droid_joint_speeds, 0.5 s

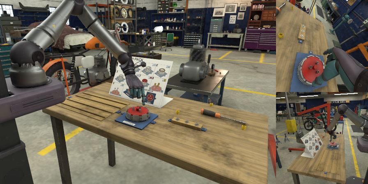R joints -15 55 -33 96 -16 45 116, 484 -194 103, -3 -3 -100, -38 -93 4, 72, tips 15 -12 123, 16 106 123, 6 43 74, -10 40 66, -22 39 60. Torso joints 798. Base. Camera -245 -780 489, 73 59 -34, 63 -78 0

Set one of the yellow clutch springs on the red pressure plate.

[0.01, 0.01, 0.00, -0.01, 0.00, 0.00, -0.01, 0.25, 0.000, 0.000, 0.000, 0.000, 0.000, 0.000, 0.000, 0.000, 0.000, 0.000, 0.000, 0.000, 0.000, 0.000, 0.000, 0.000, 0.089, -0.117, -0.003]
